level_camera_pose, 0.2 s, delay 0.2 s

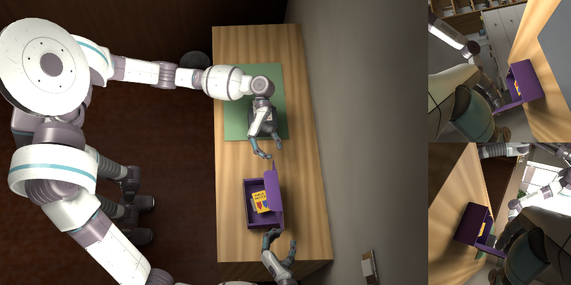R 204 1448 279, 48 37 79, -86 1 52, 39, tips 21 28 153, 30 88 155, 6 88 155. L 183 1449 627, 59 37 -72, 77 0 63, 39, tips 21 -28 153, 30 -88 154, 6 -88 154. Base. Camera 2393, -3 91 42, 100 3 0
R551862320548537579414501552039t500500500i500500500m500500500 L546862407559537428577500563039t500500500i500500500m500500500 B500500500

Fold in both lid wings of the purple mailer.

R549862328548536580414500551029t500505500i500494500m500494500 L545862397559537428577500563031t500495500i500504499m500504500
